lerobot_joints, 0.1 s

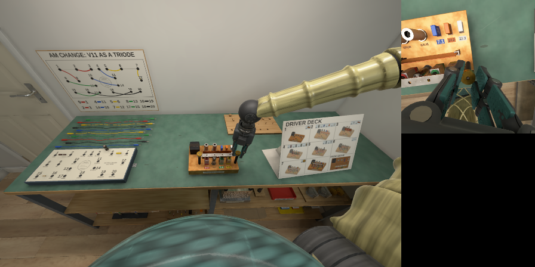R joints 145 52 25 137 -79 -57 -83, 504 -274 145, 0 0 -100, -56 -83 0, 23. Torso joints 648. Base. Camera 130 -16 679, 69 -13 -71, -19 -98 0
{"j1.pos": 144.9, "j2.pos": 52.0, "j3.pos": 24.9, "j4.pos": 136.9, "j5.pos": -78.9, "j6.pos": -57.5, "j7.pos": -82.6, "grip.pos": 21, "t1.pos": 648.3, "forward.pos": 0.0, "left.pos": 0.0, "turn_left.pos": 0.0}

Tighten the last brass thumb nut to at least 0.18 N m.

{"j1.pos": 146.0, "j2.pos": 50.5, "j3.pos": 23.0, "j4.pos": 137.0, "j5.pos": -78.4, "j6.pos": -55.5, "j7.pos": -56.4, "grip.pos": 0, "t1.pos": 649.9, "forward.pos": 0.2, "left.pos": 0.1, "turn_left.pos": 0.0}
